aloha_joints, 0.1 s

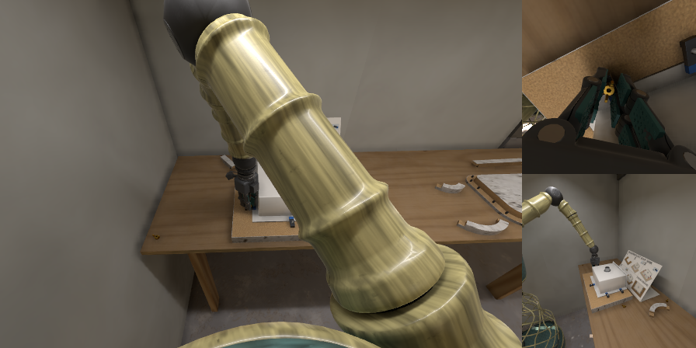R joints 126 -17 -9 104 39 -27 121, 725 -174 918, 0 0 -100, 53 -85 0, 17. Torso joints 752. Base. Head -19 41. Camera 130 -28 1608, 71 -24 -66, -32 -95 0
[2.196, -0.289, -0.157, 1.817, 0.680, -0.476, 2.105, 0.15, 0.752, 0.000, 0.000, 0.000, -0.329, 0.720]

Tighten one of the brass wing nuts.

[2.230, -0.257, -0.128, 1.833, 0.595, -0.467, 2.106, 0.15, 0.752, 0.000, 0.000, 0.000, -0.329, 0.720]
